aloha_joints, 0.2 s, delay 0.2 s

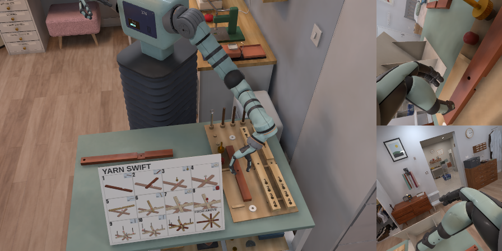R joints 102 56 -50 129 -134 68 -62, 342 72 595, -2 91 -42, 100 4 4, 81, tips 13 -10 103, 18 89 104, 3 90 105. L joints -4 47 43 59 104 -89 -84, 297 690 72, 30 31 -90, -72 69 -1, 42, tips 13 -12 104, 20 -67 105, 5 -67 105. Torso joints 350. Base. Camera 1092 1012 1185, -56 -41 -72, -59 81 -1
[-0.061, 0.815, 0.753, 1.029, 1.810, -1.547, -1.465, 0.52, 0.013, -0.012, 0.104, 0.020, -0.067, 0.105, 0.005, -0.067, 0.105, 1.784, 0.971, -0.880, 2.247, -2.345, 1.184, -1.084, 1.00, 0.013, -0.010, 0.103, 0.018, 0.089, 0.104, 0.003, 0.090, 0.105, 0.350, 0.000, 0.000, 0.000]

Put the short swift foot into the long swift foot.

[-0.056, 0.814, 0.751, 1.016, 1.807, -1.546, -1.475, 0.52, 0.013, -0.012, 0.104, 0.020, -0.067, 0.105, 0.005, -0.066, 0.106, 1.785, 0.970, -0.880, 2.247, -2.344, 1.184, -1.085, 1.00, 0.013, -0.010, 0.103, 0.018, 0.089, 0.104, 0.003, 0.090, 0.105, 0.350, 0.000, 0.000, 0.000]
